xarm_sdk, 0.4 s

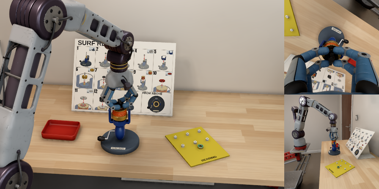R 765 -255 161, 0 1 -100, -47 88 1, 8, tips 19 -13 129, 18 11 129, -18 10 129, -18 -11 129. Camera -517 -414 952, 87 5 -50, 7 -100 1
arm.set_servo_cartesian([765.0, -255.3, 161.1, 179.7, 0.3, -152.1])
arm.set_gripper_position(55)
arm.move_thumb(18.6, -12.7, 128.9)
arm.move_index(18.4, 11.5, 129.3)
arm.move_middle(-18.4, 9.9, 129.3)
arm.move_ring(-18.4, -11.4, 129.3)

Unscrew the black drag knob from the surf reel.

arm.set_servo_cartesian([764.3, -256.1, 163.2, 180.0, 0.3, -133.2])
arm.set_gripper_position(68)
arm.move_thumb(18.6, -13.7, 128.9)
arm.move_index(18.4, 13.0, 129.5)
arm.move_middle(-18.4, 11.0, 129.4)
arm.move_ring(-18.4, -12.6, 129.4)
